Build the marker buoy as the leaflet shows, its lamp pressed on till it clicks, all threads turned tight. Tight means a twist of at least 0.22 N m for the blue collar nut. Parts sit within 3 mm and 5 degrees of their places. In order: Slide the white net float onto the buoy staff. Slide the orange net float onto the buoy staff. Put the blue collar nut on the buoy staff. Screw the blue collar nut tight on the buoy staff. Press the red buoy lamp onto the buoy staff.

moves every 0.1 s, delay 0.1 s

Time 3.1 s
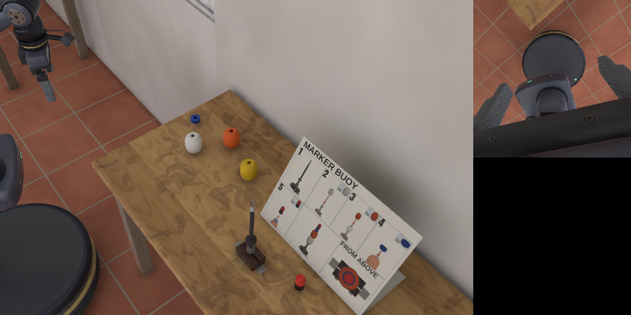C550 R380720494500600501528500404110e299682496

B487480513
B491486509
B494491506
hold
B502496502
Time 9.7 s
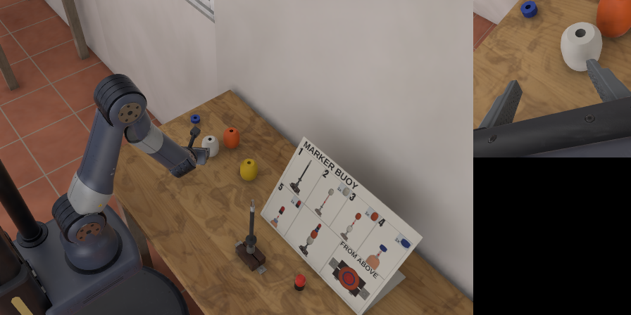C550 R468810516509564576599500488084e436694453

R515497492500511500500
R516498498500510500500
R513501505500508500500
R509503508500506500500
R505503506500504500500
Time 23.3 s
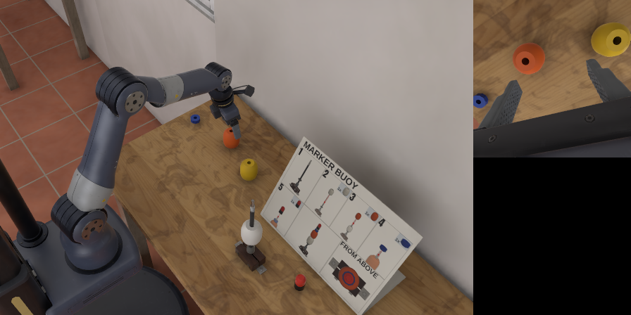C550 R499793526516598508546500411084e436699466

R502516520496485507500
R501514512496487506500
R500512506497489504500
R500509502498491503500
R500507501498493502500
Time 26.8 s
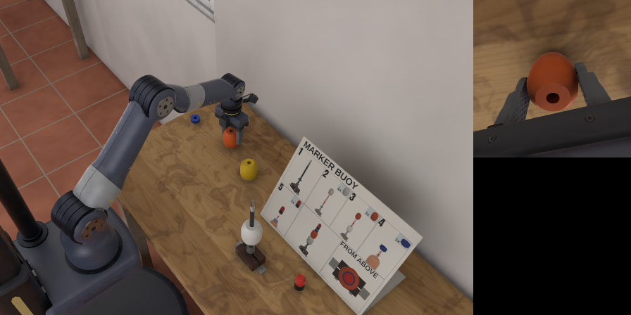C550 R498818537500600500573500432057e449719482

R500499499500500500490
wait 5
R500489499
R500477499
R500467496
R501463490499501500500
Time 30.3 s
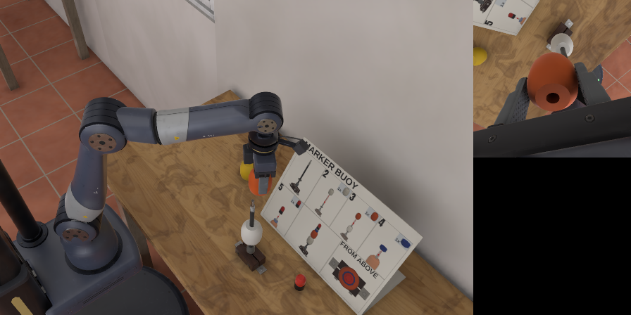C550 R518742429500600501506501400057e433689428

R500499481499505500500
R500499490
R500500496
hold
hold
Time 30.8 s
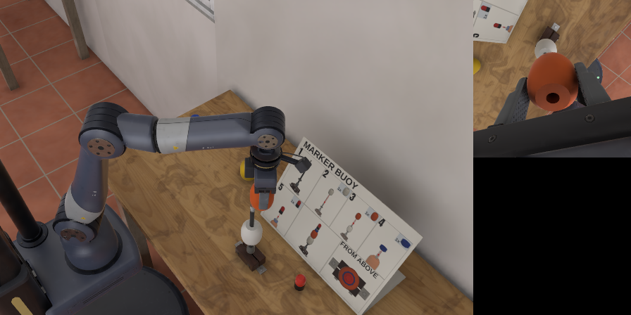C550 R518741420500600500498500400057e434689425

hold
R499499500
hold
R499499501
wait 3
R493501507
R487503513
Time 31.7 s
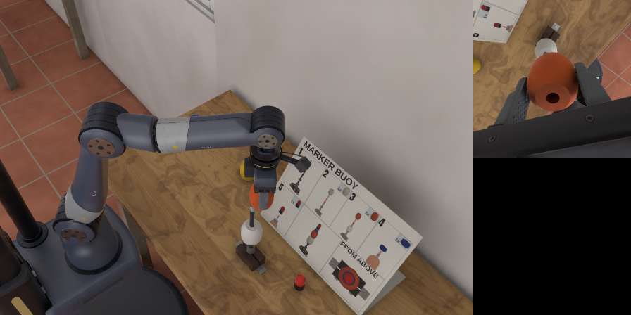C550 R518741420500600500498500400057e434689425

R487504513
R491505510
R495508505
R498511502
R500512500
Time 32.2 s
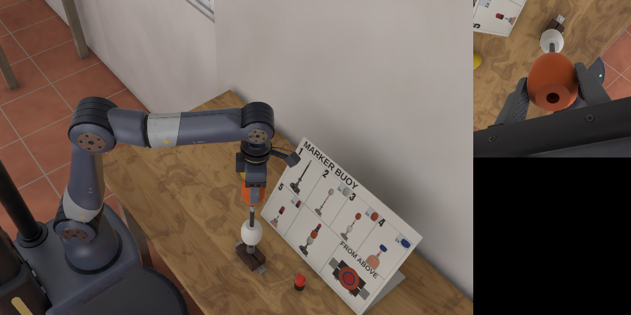C550 R513745426500600500498500400057e429687427

R500512500
R499511500
R500509500
R500505500
hold
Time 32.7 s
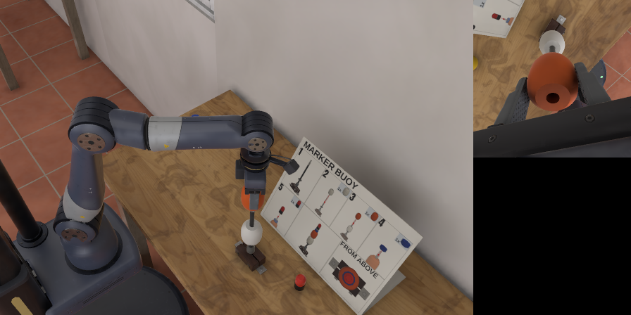C550 R513751426500600500498500400057e429687427

hold
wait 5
R500510500
R500520500
R500529500
R500534500
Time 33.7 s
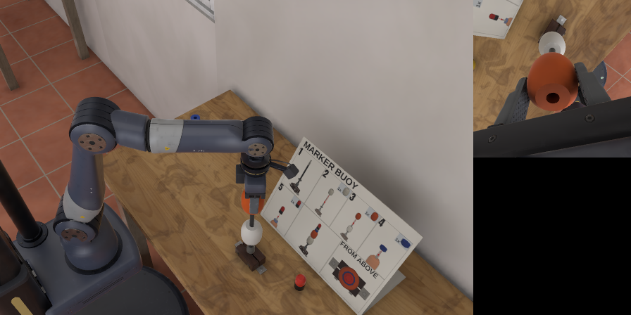C550 R513756426500600500498500400057e429687427

R500534500
R500528501
R500521501
R500514501500500500523
R500507501
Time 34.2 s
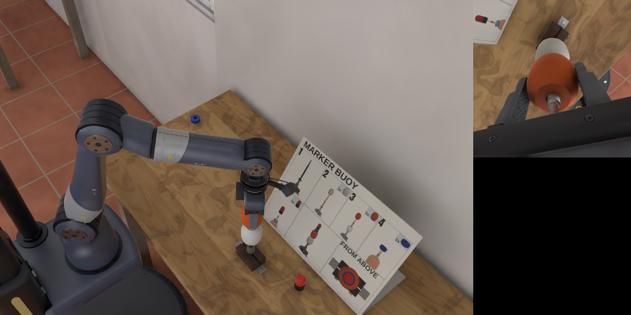C550 R513772426500600500498500400057e432689427

hold
hold
hold
hold
R500489500
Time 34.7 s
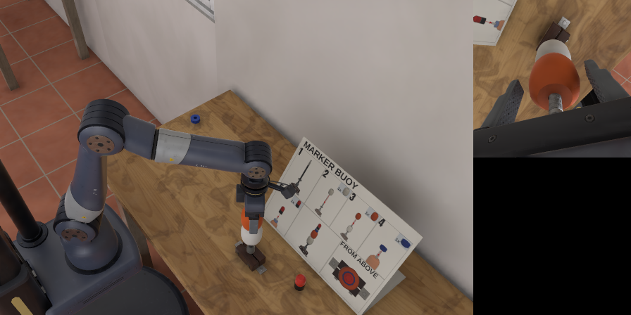C550 R513774426500600500498500400080e433689427

R500477500
R499468500
R499462500
R499454500500498500500
R498453503500495500480
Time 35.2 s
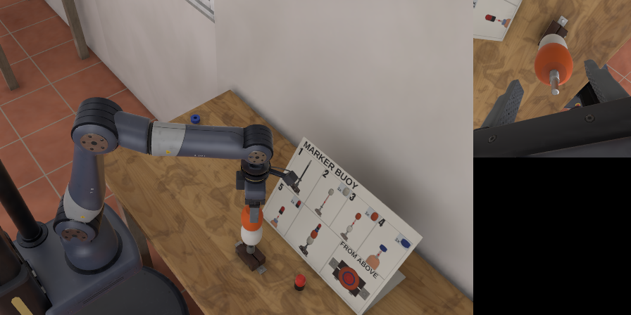C550 R513761426500600500498500400080e430688427

R494466515500490500500
R490481528500485500500
R487493537500482500500
R485501542500481500500
R484507544500482500500
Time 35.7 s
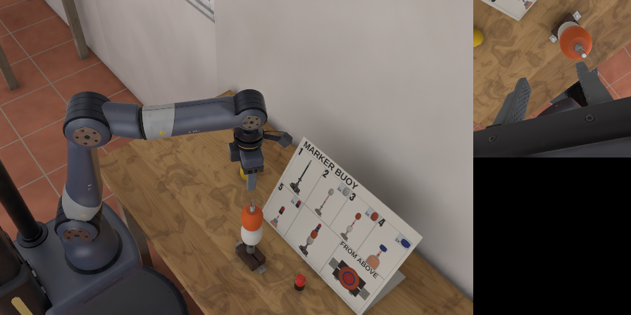C550 R509746440500600500524499403060e425686430

R484510545501482500500
R484511545501482501500
R484512545500482500500
R484514545500482500500
R484515545501482500500
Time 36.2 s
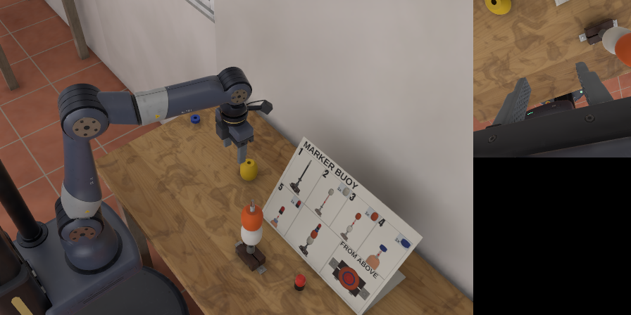C550 R500752465500600499556499417060e421685435

R484517544501482500500
R484518544501482500500
R484519545500482501500
R485519545500482501500
R486519543501483500500
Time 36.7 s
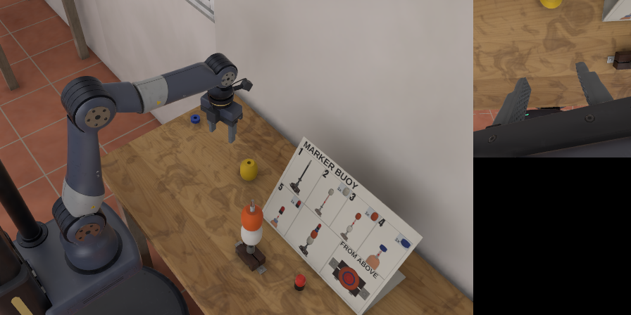C550 R492762490500600499580500441060e423687443

R485521543501482500500
R485522542501482500500
R485523543501482500500
R486524543501482500500
R486525543500482500500
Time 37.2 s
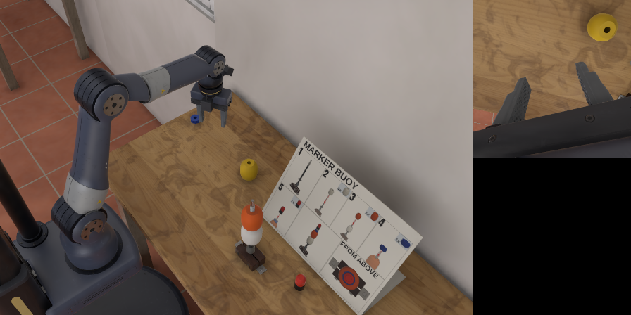C550 R484774514500600500596500471060e426691454

R486526542500482500500
R486526541501482500500
R487526539501482500500
R487527539501482500500
R487529538500482500500
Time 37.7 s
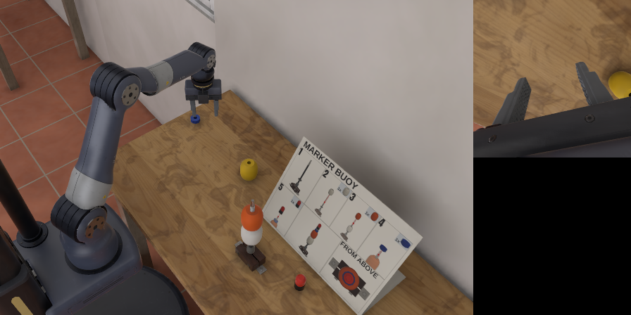C550 R476789537500600499600500506060e430699471

R488528536500482500500
R489529535501482500500
R490529533501482500500
R491527529501484500500
R492524525501485500500
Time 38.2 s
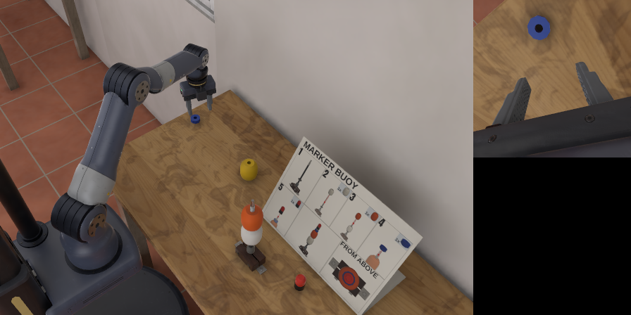C550 R470805557500600499592500539060e432713487

R494519519501488500500
R495515514501491500500
R496510510500494500500
R498505506500496500500
R499502502
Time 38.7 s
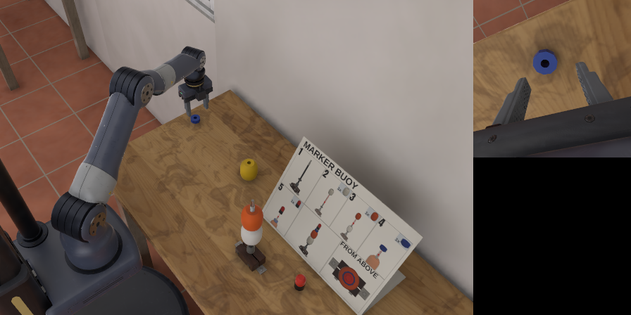C550 R467814566500600499584500555060e433723496

hold
hold
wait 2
R501498498
R501498497
hold
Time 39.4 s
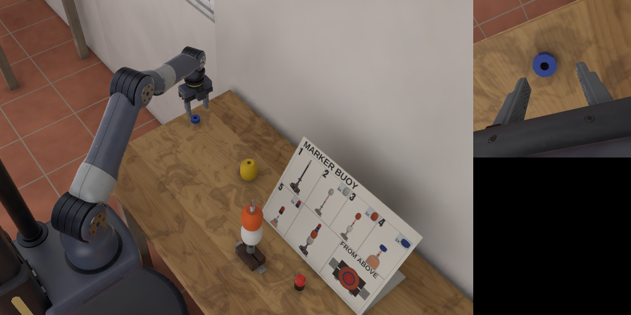C550 R468815567500600500583500556060e433724496

hold
hold
R498501499501497500500
R496504499501494500500
R495507499500492500500
R495510499500490500500
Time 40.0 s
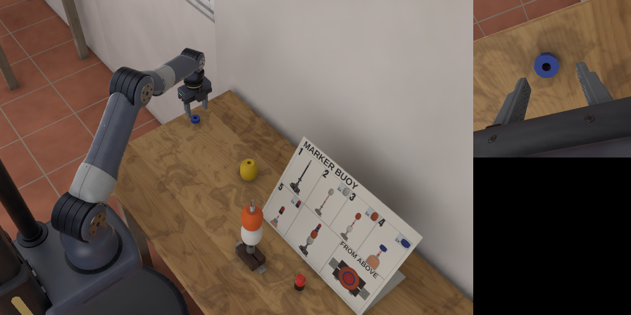C550 R467816566500600500580500561060e433723496

R495515499500491500500
R496518499500493500500
R498517499500496500500
R499513499
R500507499
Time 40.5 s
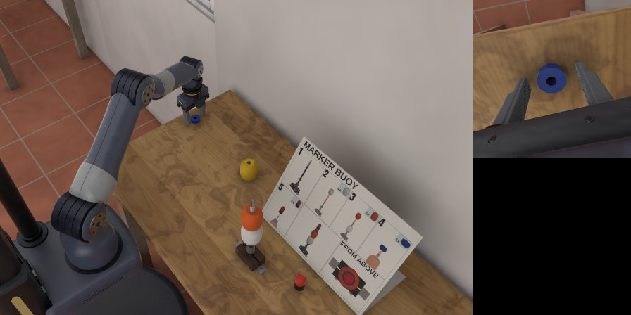C550 R465825566500600500571500570060e433726498

R500502499
hold
R500499499500500500460
R500499499500500500460
R500499499500500500460
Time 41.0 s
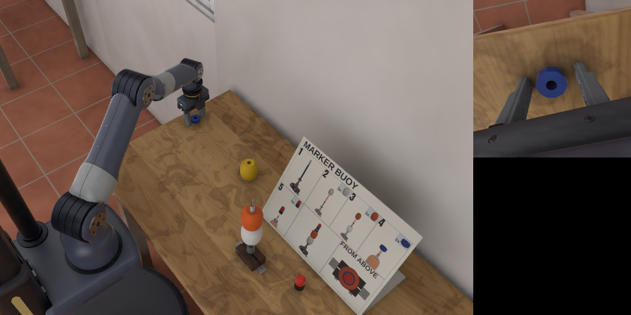C550 R465826567500600500571500570051e433727499

R500498499501500500460
R500498498501500500463
R500499498500500500500
hold
R499499499
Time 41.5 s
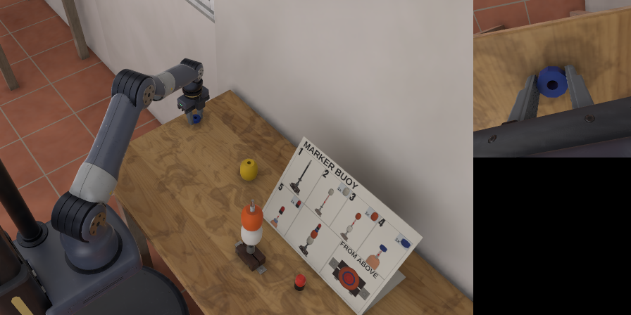C550 R465826566500600500571500570035e433727499

hold
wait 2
R500488499
R500477498
R501468496500501500500
R503463491
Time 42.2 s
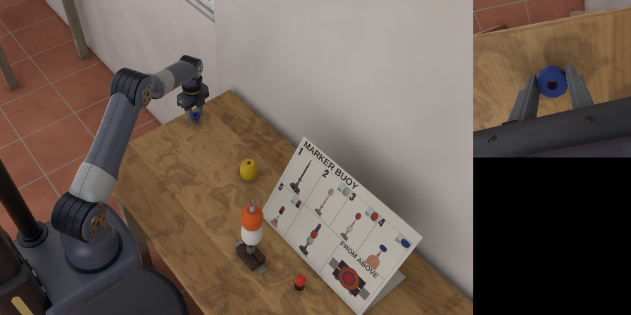C550 R465822566500600500571500570035e432725497

R507459481500503500500
R510460471500505500500
R513464464500505500500
R514468460500503500500
R516471458500502500500
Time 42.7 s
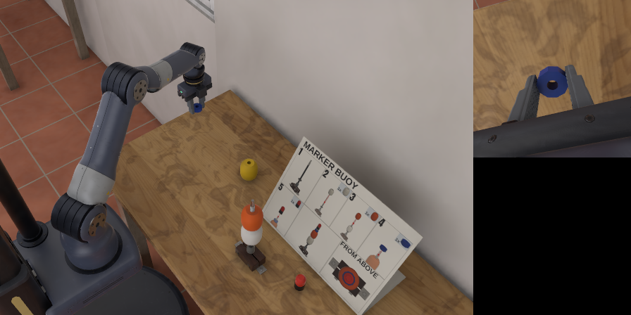C550 R469802555500600501576499565035e431711486

R516473458499502500500
R516475457
R516477455500501500500
R516478454500502500500
R516479455
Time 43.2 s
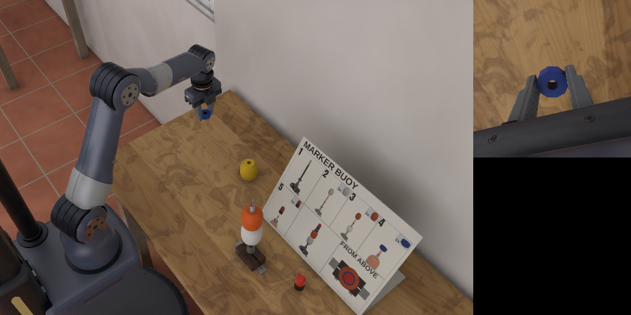C550 R478787532500600501578499563035e430698468

R517480455499501500500
R517481455499502500500
R517482453
R517483454500502500500
R517483454500502500500
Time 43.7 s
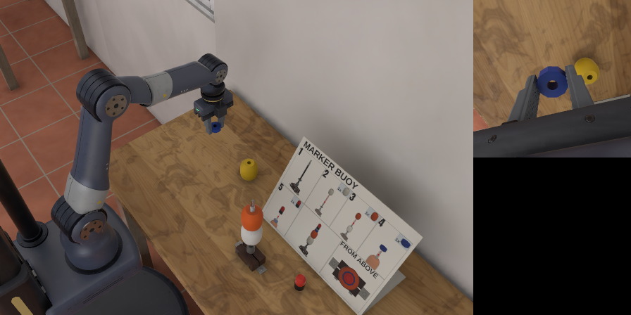C550 R487777507500600500579500561035e427690453

R517483454499502500500
R517483453499502500500
R517483453500503500500
R516484454500503500500
R517484453499503500500
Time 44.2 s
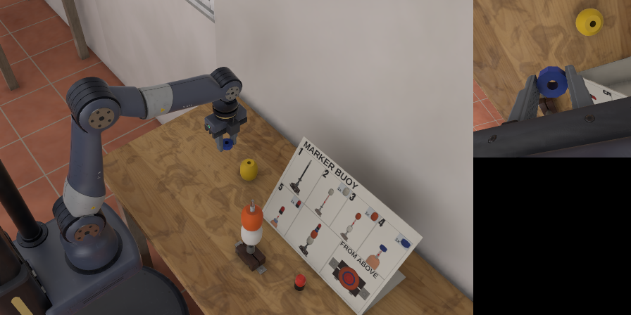C550 R496768482500600501582500557035e425687442

R517484454499503500500
R517484455500503500500
R517484454500503500500
R516484454499503500500
R516484454499503500500
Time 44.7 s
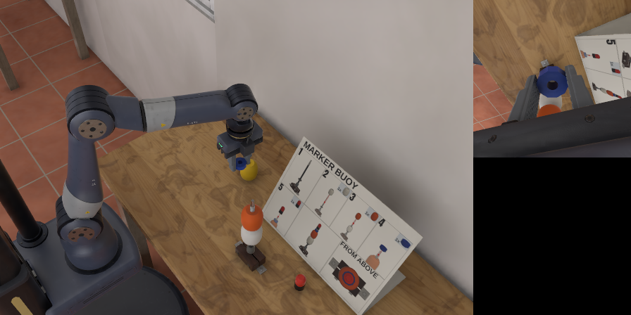C550 R506759456500600501585500553035e425686434

R516485457
R514487462500502500500
R511489469
R508491476
R505494483499501500500
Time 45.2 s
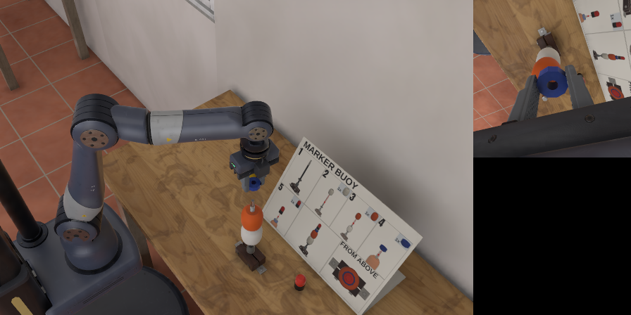C550 R514751434500600501587500549035e429687429

R503497491
R501498497
hold
hold
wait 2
R499500501
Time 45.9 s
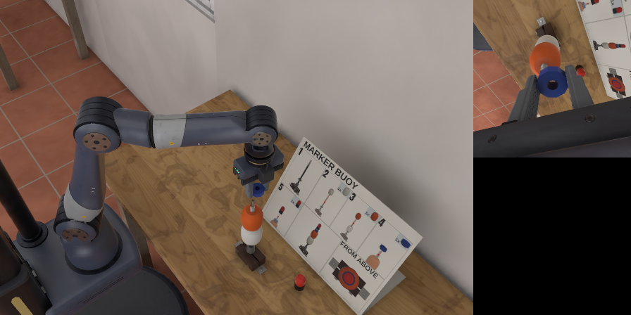C550 R515750430500600500588500548035e431688428

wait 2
R499500500
hold
R499500499
R495502494
R492504489
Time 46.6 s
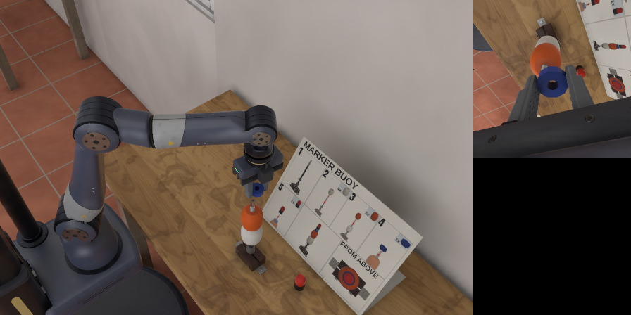C550 R515750430500600500588500548035e431688428

R493507490
R496509495
R498510499
R500510500
R500510500
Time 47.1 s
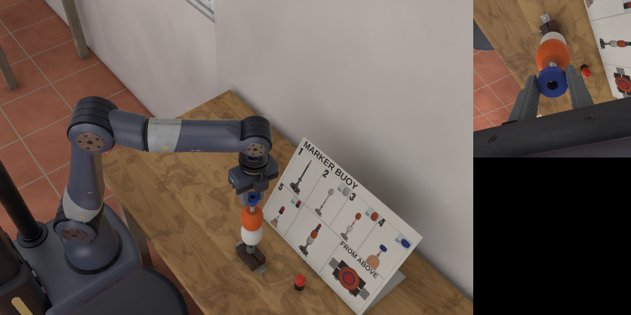C550 R512755426500600500588500548035e428687427

R500510500
R500510500
R499509500
hold
hold
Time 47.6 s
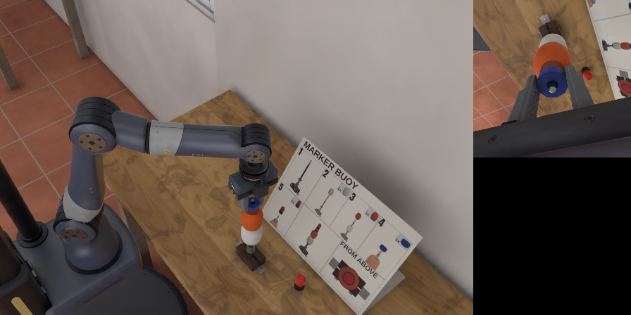C550 R512760426500600500588500548035e429687427

hold
R500503500
R500506500
R500507500
R499506500500504499500
R499504500500523499500
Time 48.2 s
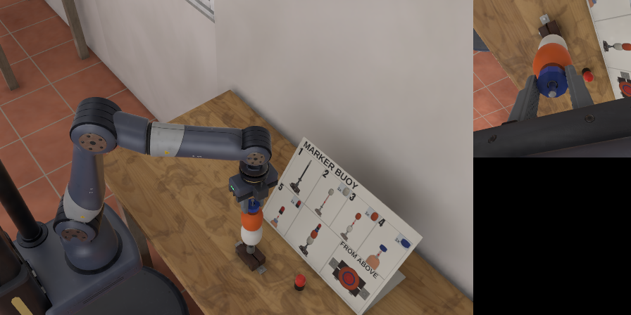C550 R513762426500600500588500548035e430687427

R499504500500543500500
R499504500501552500500
R499504500501555500500
R499504500500555501500
R498504500500555501500
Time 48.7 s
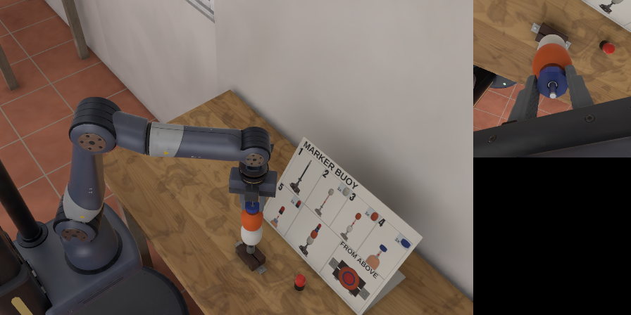C550 R513762426501600500597499476035e429687427

R498504500501555500500
R497504500501556500500
R497504500500555501500
R497504501500555501500
R497504501500555501500
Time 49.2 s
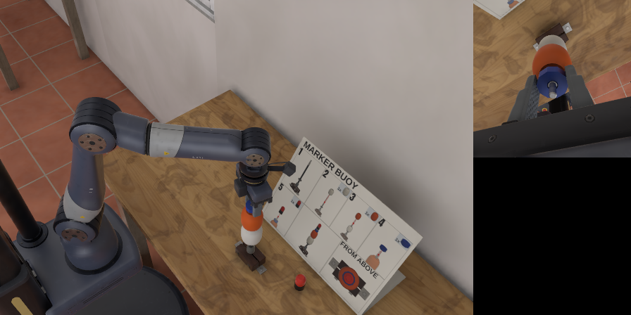C550 R513763426501600500529500404034e429687427

R497504501501556501500
R497504502501556501500
R497504502500554501500
R497504502500555501500
R497504503501555500500
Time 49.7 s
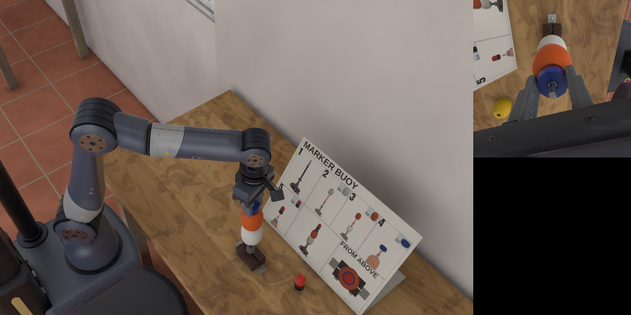C550 R513763426501600500432500426034e429687427

R498504503501555500500
R499504502500555501500
R499503501500554501500
R499503501501555500500
R498503501501555500500
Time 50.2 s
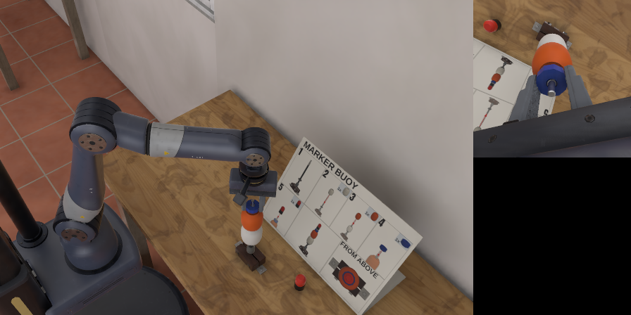C550 R513763426501600500402501520033e429687427

R498503501500555501500
R498503501500555500500
R498503501500552500500
R498503501501532500500
hold
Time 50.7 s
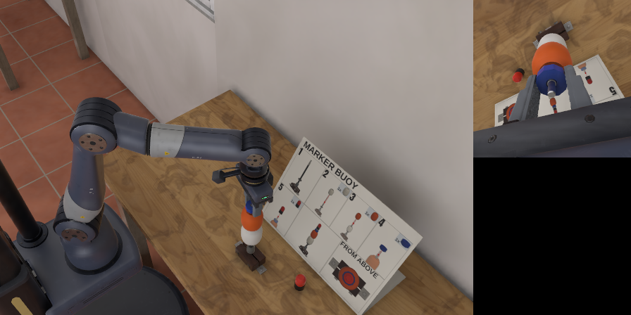C550 R513763426501600500466500594033e430687427

R498503501500502501500
hold
hold
R498503501500500501511
hold
